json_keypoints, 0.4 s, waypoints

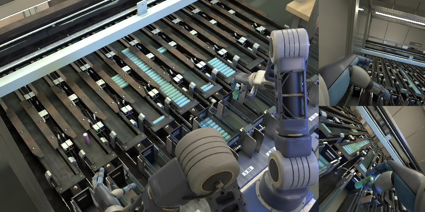R 633 -398 153, 19 0 -98, 98 0 19, 12, tips 13 26 105, 20 50 105, 5 51 105, -8 36 47. L 486 303 376, 47 -78 -42, -88 -46 -13, 81, tips 13 10 103, 18 -89 104, 3 -89 105, -11 -90 102. Camera 14 509 1260, 52 -40 -75, -63 -78 -2
{"right": {"points": [611.1, -397.9, 270.6, 617.5, -397.9, 149.7, 649.1, -397.9, 155.6], "thumb": [12.8, 25.9, 104.5], "index": [20.0, 49.9, 105.3], "middle": [4.8, 51.4, 105.1], "ring": [-8.2, 35.7, 47.3]}, "left": {"points": [429.2, 396.0, 426.0, 442.0, 279.6, 369.4, 530.1, 326.2, 382.9], "thumb": [12.6, 10.3, 103.3], "index": [17.8, -89.0, 104.3], "middle": [3.3, -89.5, 105.3], "ring": [-10.6, -90.1, 102.1]}}

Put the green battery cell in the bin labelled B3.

{"right": {"points": [610.0, -400.8, 261.7, 621.7, -400.8, 141.8, 641.3, -400.8, 145.4], "thumb": [13.9, 39.9, 99.8], "index": [18.8, 44.4, 103.6], "middle": [4.7, 44.6, 102.4], "ring": [-8.2, 35.5, 47.4]}}
